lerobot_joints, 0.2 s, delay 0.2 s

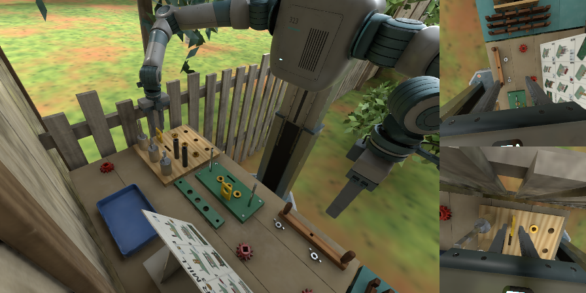R joints 69 63 -99 106 -108 67 -42, 511 -399 79, 0 0 -100, -100 0 0, 32. L joints 87 72 -88 129 88 -89 -33, 448 368 295, 0 0 -100, 100 0 0, 70. Torso joints 875. Base. Camera 869 351 683, -55 -51 -66, -73 68 9
{"right_j1.pos": 69.4, "right_j2.pos": 62.6, "right_j3.pos": -99.2, "right_j4.pos": 105.9, "right_j5.pos": -107.9, "right_j6.pos": 66.6, "right_j7.pos": -42.0, "right_grip.pos": 25, "left_j1.pos": 86.7, "left_j2.pos": 71.5, "left_j3.pos": -88.2, "left_j4.pos": 129.1, "left_j5.pos": 88.5, "left_j6.pos": -89.4, "left_j7.pos": -32.6, "left_grip.pos": 55, "t1.pos": 875.4, "forward.pos": 0.0, "left.pos": 0.0, "turn_left.pos": 0.0}

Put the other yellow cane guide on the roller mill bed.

{"right_j1.pos": 67.5, "right_j2.pos": 61.7, "right_j3.pos": -99.6, "right_j4.pos": 104.3, "right_j5.pos": -109.2, "right_j6.pos": 64.6, "right_j7.pos": -41.9, "right_grip.pos": 25, "left_j1.pos": 86.7, "left_j2.pos": 71.6, "left_j3.pos": -88.2, "left_j4.pos": 129.2, "left_j5.pos": 88.5, "left_j6.pos": -89.4, "left_j7.pos": -32.6, "left_grip.pos": 55, "t1.pos": 875.4, "forward.pos": 0.0, "left.pos": 0.1, "turn_left.pos": 0.0}
